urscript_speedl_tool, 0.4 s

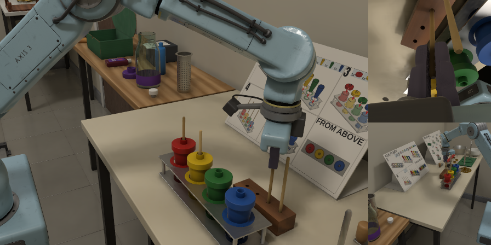R 170 362 593, 0 100 0, -31 0 -95, 6. Camera 496, 0 44 90, 100 -1 0

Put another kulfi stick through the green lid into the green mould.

speedl(in_tool([0.000, 0.000, -0.010, 0.00, 0.00, 0.00]), a=5)
rq_move(248)
